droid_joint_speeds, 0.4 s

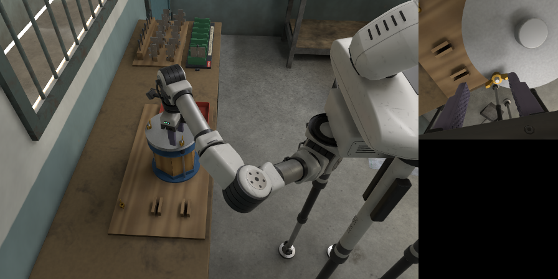R joints -46 108 71 102 68 104 -44, 694 -67 1079, 0 0 -100, -30 -96 0, 53. Torso joints 599. Camera 585 653 1829, 0 -68 -73, -100 -2 1

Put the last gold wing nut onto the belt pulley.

[0.17, 0.05, 0.20, -0.80, 0.17, 0.07, 0.23, 0.51, 0.000]
